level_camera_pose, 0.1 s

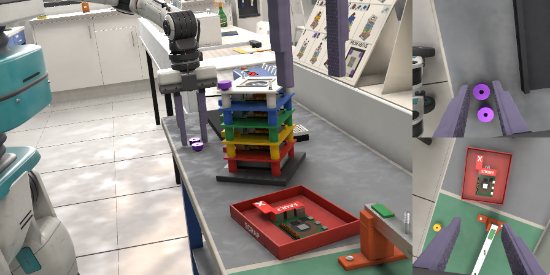R 118 130 631, 0 100 0, 92 0 38, 64. L -66 360 1130, 0 100 0, 98 0 17, 36. Base. Camera 379, -3 30 95, 99 11 0
R529533408500600500592500538064 L483590533500600500598500517036 B500500500

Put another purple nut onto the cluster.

L483590533500600500598500517000
